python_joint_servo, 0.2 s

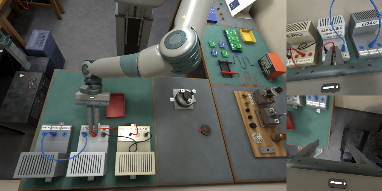R joints 31 80 -28 125 -95 97 -140, 422 -473 233, 0 0 -100, 0 -100 0, 128. L joints 81 -14 -126 88 -149 82 -53, 623 -164 77, 79 1 -62, 0 -100 0, 10. Torso joints 802. Base. Camera 757 -42 722, -43 13 -89, 1 99 14
right.servo_j([0.536, 1.397, -0.493, 2.185, -1.666, 1.696, -2.449])
right.gripper.move(0.128)
left.servo_j([1.406, -0.245, -2.205, 1.532, -2.597, 1.430, -0.925])
left.gripper.move(0.010)
torso.move(0.802)
base.move(0.000, 0.000, 0.000)

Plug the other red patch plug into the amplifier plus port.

left.servo_j([1.401, -0.244, -2.207, 1.526, -2.598, 1.422, -0.926])
left.gripper.move(0.000)
